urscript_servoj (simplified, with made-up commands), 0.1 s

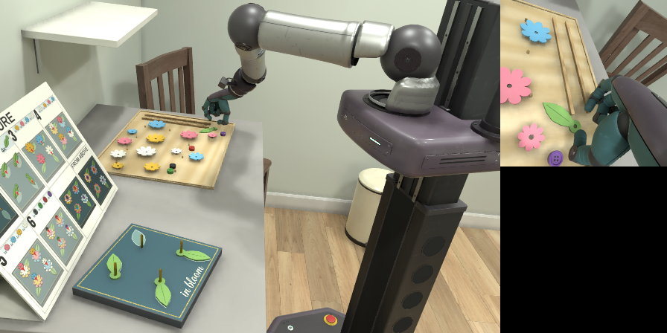R joints 41 91 -58 75 128 50 -82, 288 -582 848, 8 6 -99, 52 -85 0, 17, tips 17 25 107, 17 69 108, 6 43 75, -10 40 66, -22 39 60. Torso joints 830. Base. Camera 660 720 1429, -33 -82 -48, -94 31 11
servoj([0.7229, 1.5946, -1.0067, 1.3098, 2.2256, 0.8694, -1.4229])
rq_move(211)
set_thumb([0.017, 0.025, 0.107])
set_index([0.017, 0.069, 0.108])
set_middle([0.006, 0.043, 0.075])
set_ring([-0.010, 0.040, 0.066])
set_little([-0.022, 0.039, 0.060])
set_torso([0.830])
set_base([0.000, 0.000, 0.0000])

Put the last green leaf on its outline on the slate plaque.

servoj([0.7647, 1.6065, -1.0134, 1.2664, 2.2060, 0.9539, -1.4815])
rq_move(210)
set_thumb([0.017, 0.024, 0.107])
set_middle([0.006, 0.044, 0.075])
set_little([-0.021, 0.039, 0.059])
set_base([0.000, 0.000, 0.0001])
